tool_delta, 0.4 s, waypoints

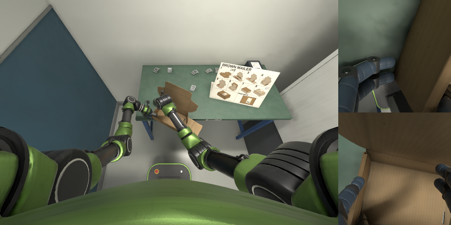R -28 802 495, 30 87 40, 94 -20 -27, 103, tips 0 -54 149, 12 66 146, -12 66 146. L -133 901 443, 33 94 3, 92 -31 -24, 11, tips 0 21 143, 12 -8 142, -12 -7 139. Base. Head 0 62. Camera 912, 0 88 47, 100 0 0

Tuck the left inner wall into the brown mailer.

R474555546496500498512t500488496i500499500m500501500 L498497510499500500513t500497499i500484507m500484508 B500500501
